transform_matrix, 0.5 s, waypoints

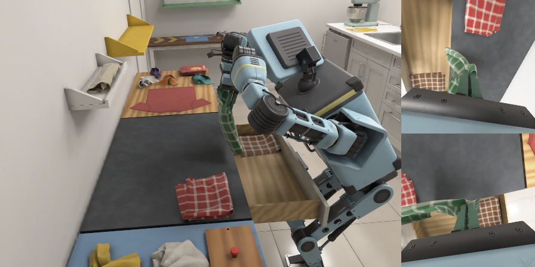R 455 -237 1085, 24 -3 -97, -1 -100 3, 4. L 454 4 1087, 25 -6 -97, 97 -7 25, 4. Base. Camera 629 1204 1600, -4 -88 -46, -100 7 -4
right matrix: 0.972 -0.005 0.237 0.455 0.001 -1.000 -0.027 -0.237 0.237 0.027 -0.971 1.085; gripper: 0.004
left matrix: 0.081 0.965 0.249 0.454 0.996 -0.068 -0.060 0.004 -0.041 0.253 -0.967 1.087; gripper: 0.004
base: 0.000 0.000 0.000

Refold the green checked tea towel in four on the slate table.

right matrix: 0.972 -0.006 0.237 0.455 0.001 -1.000 -0.027 -0.245 0.237 0.027 -0.971 1.085; gripper: 0.001
left matrix: 0.701 0.673 0.237 0.453 0.701 -0.710 -0.059 0.013 0.128 0.207 -0.970 1.087; gripper: 0.000
